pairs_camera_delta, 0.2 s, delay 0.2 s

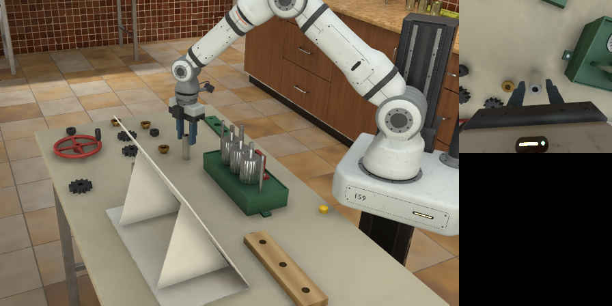R -132 -47 1589, -4 88 47, 73 34 -59, 43. Base. Camera 776, 4 -88 -47

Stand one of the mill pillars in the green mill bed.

position x=+0 y=-1 z=+0 grip=-43 | base forward=+0 left=+0 turn_left=+0.0
